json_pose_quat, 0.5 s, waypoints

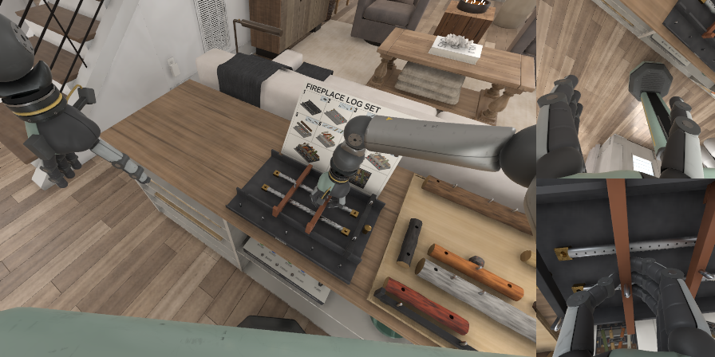R 549 -151 65, 3 5 -100, 49 87 6, 10, tips 0 -14 144, 23 13 147, 0 13 146, -23 13 146. L 376 343 382, 0 0 -100, 0 -100 0, 126, tips 0 76 145, 23 -74 147, 0 -74 147, -23 -74 147. Base. Camera 130 7 730, 60 5 -80, 8 -100 0
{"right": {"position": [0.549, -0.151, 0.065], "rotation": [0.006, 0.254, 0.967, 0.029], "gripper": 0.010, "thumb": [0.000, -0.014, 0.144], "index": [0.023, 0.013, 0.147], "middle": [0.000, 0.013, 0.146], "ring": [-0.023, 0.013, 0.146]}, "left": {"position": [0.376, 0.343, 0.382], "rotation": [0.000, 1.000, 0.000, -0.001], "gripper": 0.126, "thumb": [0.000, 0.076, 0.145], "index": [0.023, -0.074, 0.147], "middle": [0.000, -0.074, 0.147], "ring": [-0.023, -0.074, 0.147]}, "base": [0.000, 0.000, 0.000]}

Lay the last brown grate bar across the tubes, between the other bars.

{"right": {"position": [0.549, -0.151, 0.050], "rotation": [0.004, 0.254, 0.967, 0.030], "gripper": 0.000, "thumb": [0.000, 0.013, 0.128], "index": [0.023, -0.004, 0.139], "middle": [0.000, -0.004, 0.139], "ring": [-0.023, -0.004, 0.139]}}
